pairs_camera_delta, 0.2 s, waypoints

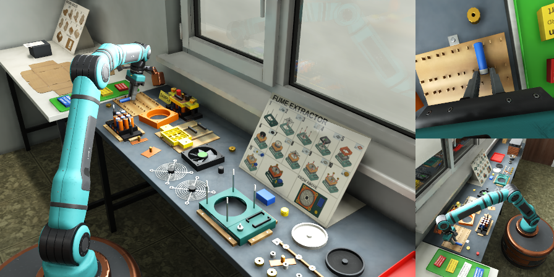R -373 -206 2135, -24 92 32, -57 -40 72, 23. Base. Camera 894, -2 -87 -49

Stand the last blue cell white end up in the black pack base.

position x=+0 y=+1 z=+1 rotation rx=-0.1 ry=+0.0 rz=+0.0 grip=-23 | base forward=+0 left=+0 turn_left=+0.0
